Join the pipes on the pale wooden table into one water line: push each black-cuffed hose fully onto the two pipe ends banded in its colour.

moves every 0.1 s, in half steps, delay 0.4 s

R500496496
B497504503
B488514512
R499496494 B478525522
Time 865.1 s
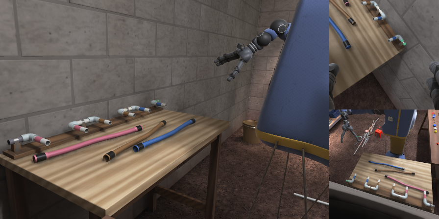C514 R586528608426566514477457587152t500408677i515590678m485590678e748512597

B470533529
B467536532
B470533529
B479525521
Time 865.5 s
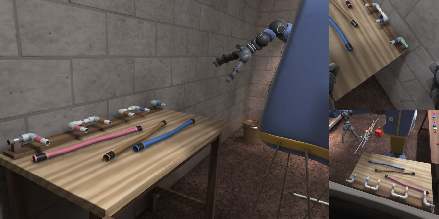C514 R583528603426566511475457587152t500408677i515590678m485590678e746512596

B490512510
hold
hold
hold
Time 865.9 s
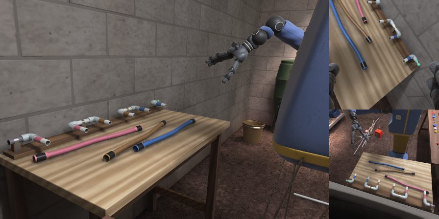C514 R570527577425566506468456584152t500408677i515590678m485590678e733512586

hold
hold
hold
hold
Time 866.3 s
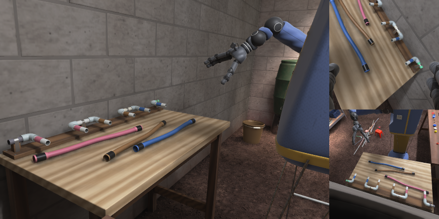C514 R569528577425566505467457584152t500408677i515590678m485590678e731513584

R482508494502498498500t500503500i500497500m500497500
R461518488506496499500t500512500i500489500m500489500
R441528487512490495500i500488500m500488500
R435536486519486492500t500510499i500489499m500489499
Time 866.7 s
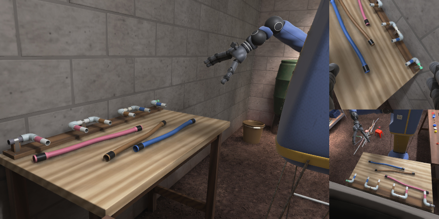C514 R568528576425566505467457584152t500408677i515590678m485590678e730512584

R437540486525480488500t500508499i500490499m500490499
R445540489527476486500t500507500i500489500m500489500
R451538490529472485500t500506500i500488500m500488500
R453540490534466483500t500506500i500488500m500488500
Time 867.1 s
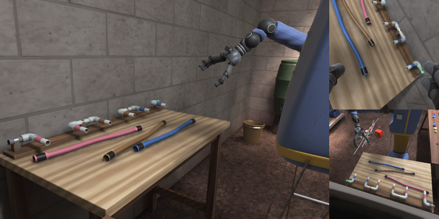C514 R559533574427568505462453579137t500419677i515579679m485579679e726502589

R457540492536464481500t500507500i500488500m500488500
R461538492536462479500t500508500i500488500m500488500
R466536493536460477500t500508500i500488500m500488500
R472532494534458477500t500509500i500488500m500488500
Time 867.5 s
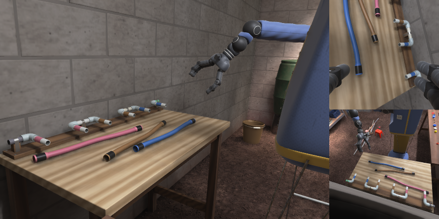C514 R547542573434574507443444560114t500428677i515565678m485565678e710475598

R476530494532458479500t500509500i500488500m500488500
R480528496530458479500t500510500i500488500m500488500
R482528496528458476500t500509500i500495500m500495500
R484524497526458476500t500511500i500495500m500495500
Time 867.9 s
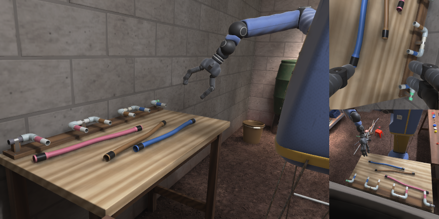C514 R539551572444582510421443525091t500437677i515551678m485551678e687453602

R486524495526456476500t500512500i500496500m500496500
R488522497526454476500t500512500e420468491
R490522497524454474500t500504499i500495499m500495499e420472491
R494522497520454474500t500501500i500499500m500499500
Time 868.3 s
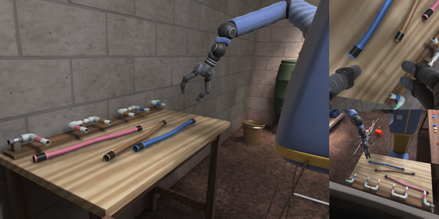C514 R535558572454588512411456487068t500449677i515540678m485540678e667440602

R494518499518460478500t500504500i500498500m500498500
R498508498511476487500t500511498i500494499m500494499
Rt500502500i500501500m500501500
hold
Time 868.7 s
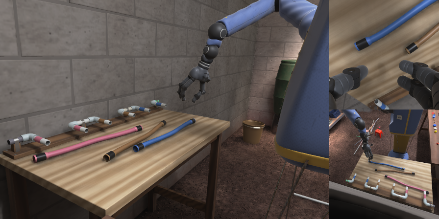C514 R533564571466593515416477451053t500460676i515535678m485535678e649432600

Rt500496501
hold
R498498496
R499496494
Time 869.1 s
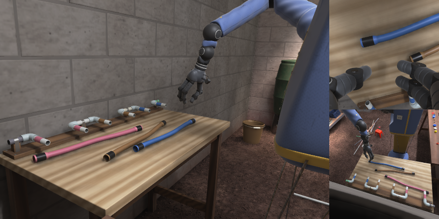C514 R533566572471594517423488438045t500465676i515533677m485533677e640428597

hold
hold
R500496496
hold
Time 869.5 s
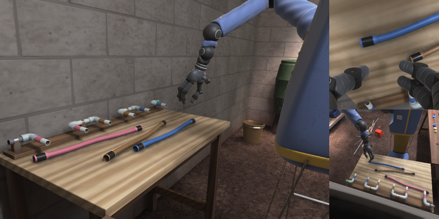C514 R532566571471594517423487438050t500463676i515536678m485536678e640428597

hold
R498498498
R496498500 B499502498
R492496499500498500500 B499505495
R490496499500496500500 B498507493
R486496501500496500500 B498508491
R484496503500496500500 B497510489
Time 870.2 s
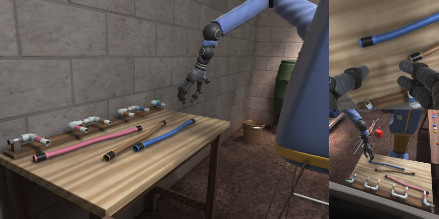C514 R532566571471594517423487438050t500463676i515536678m485536678e639428597

R480496504500494500500 B497512487
R478498504500494500500 B496514486
R476496504500494500500 B496515485
R476496504500494500500 B496515484
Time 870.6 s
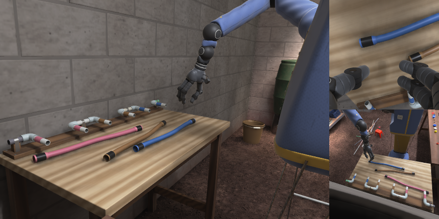C514 R532566571471594516423487438050t500463676i515536678m485536678e641428594

R473498506502494500500 B496516484
R475500506502494500500 B496516484
R476498504500494500500 B496515484
R475496506500494500500 B496514485
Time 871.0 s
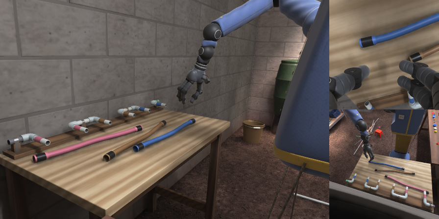C514 R532566571472595516423487438050t500463676i515536678m485536678e643428588

R478496504500494502500 B496513486
R480496502 B497512488
R484496503500496500500 B497510489
R486498501e493512505 B498508491
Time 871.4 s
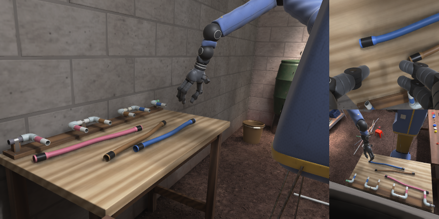C514 R532566571472595517423488438050t500463676i515536678m485536678e645428581

R492498499500498500500e499512506 B498506494
R496498500500498500500 B499504496
hold
hold
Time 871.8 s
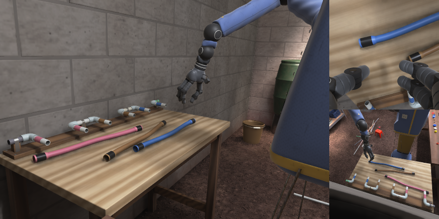C514 R532566571472594516422487438050t500463676i515536678m485536678e647428575

hold
R524488500502494496500
R552476501507486491500
R576466503509480487500
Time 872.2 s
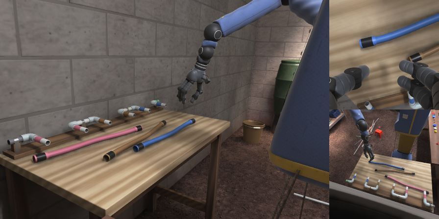C514 R532566571472595516423488438050t500463676i515536678m485536678e648428574

R590464504510476483500
R598462507510474481500
R602462509510474481500e574484483
R604460509508474481500e584488481
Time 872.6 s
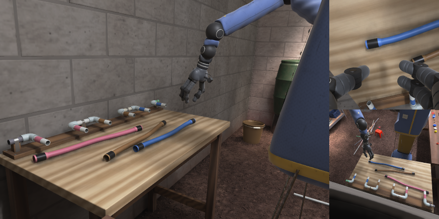C514 R536565572473595517424490436050t500463676i515536678m485536678e652426573

R604462509508474483500e586494480
R604464509510474483500e592502480
R604464509509472485500
R605466511507472487500
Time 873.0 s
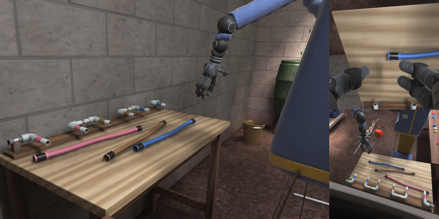C514 R558557573482596520439504421050t500463676i515536678m485536678e668421569

R605468511507472489500
R593476512509476491500
R579482511509478495500
R569486510506480497500
